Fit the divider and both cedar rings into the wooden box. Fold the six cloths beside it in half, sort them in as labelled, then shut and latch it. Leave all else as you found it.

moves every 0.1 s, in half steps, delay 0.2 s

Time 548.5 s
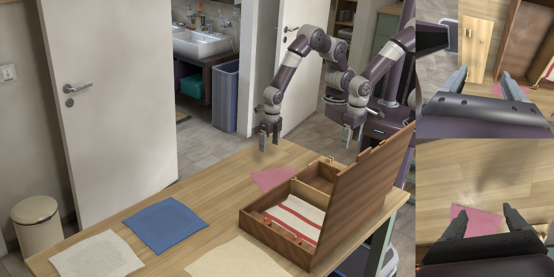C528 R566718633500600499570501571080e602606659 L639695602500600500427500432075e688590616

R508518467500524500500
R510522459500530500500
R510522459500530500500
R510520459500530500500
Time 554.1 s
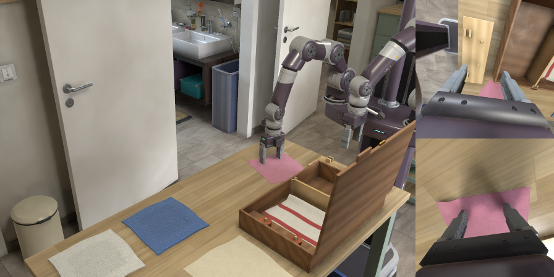C528 R570738640500600500587500549080e596617657 L639695603500600500427500432075e688590616

L473508509500504500500
L444518517500506500503
L428522521500508500500
L427522519500508500505
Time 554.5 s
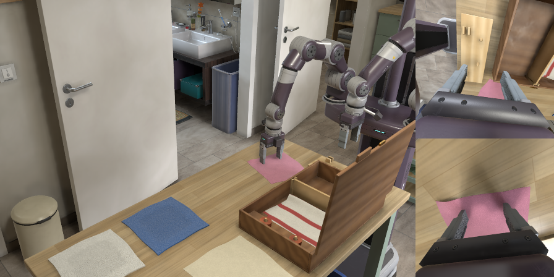C528 R570738640500600500587500549080e596617657 L633697604500600500426500433075e682592616

L429522520501508502500
L431524519501508502500
L432526516501510502500
L433526514501510502500
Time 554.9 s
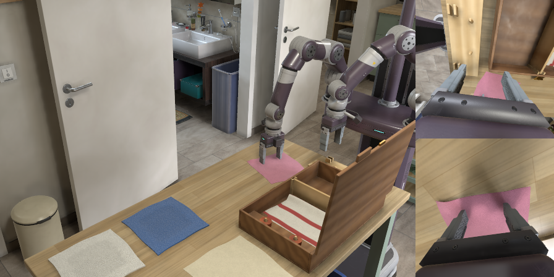C528 R570738641500600500587500549080e596617657 L618702608501600500422501438080e669599616

L436528515499510503500
L435528513499508503500
L437528512501508502500
L437528512501510502500
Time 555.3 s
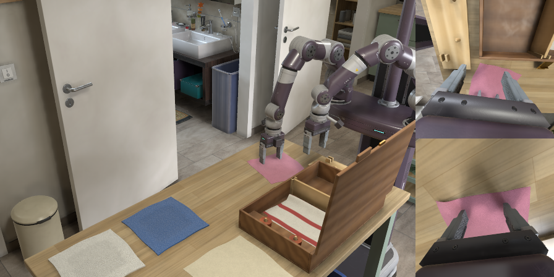C528 R570738641500600500587500549080e596617657 L604708611501600500418501443080e658608617

L439532513499510503500
L440536515499510503500
L443542516
L452544515
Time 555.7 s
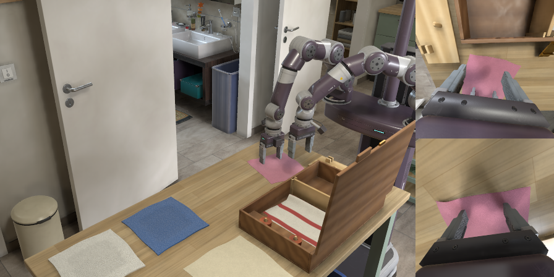C528 R570738641500600500587500549080e596617657 L591715614501600500414501449080e648619618

L471528510
L491510505
hold
hold
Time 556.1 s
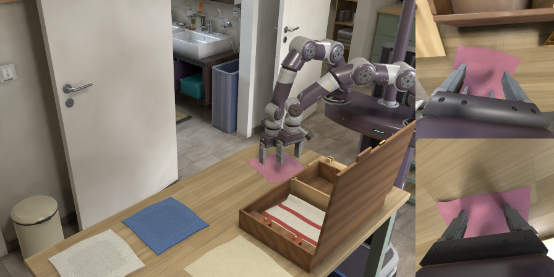C528 R570738641500600500587500549080e596617657 L584722616501600500413500450080e643628619

hold
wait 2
L504498498
hold
hold
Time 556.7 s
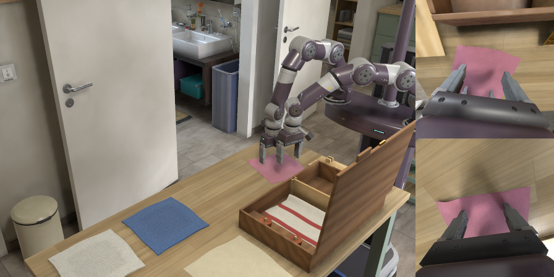C528 R570738641500600500587500549080e596617657 L584722616500600500413500450080e643628619

hold
L497522499500504500500
L493548499500508500500
L490560498500510500500
L491554500501508502500
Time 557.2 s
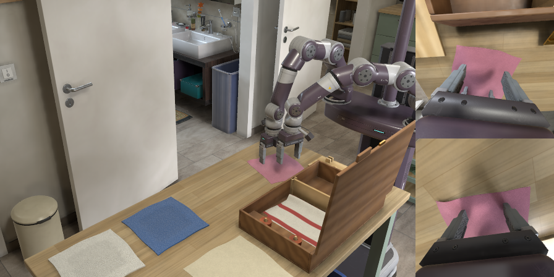C528 R570738641500600500587500549080e596617657 L583725615501600500413500452080e641632619

L496534500501506502500
hold
hold
hold
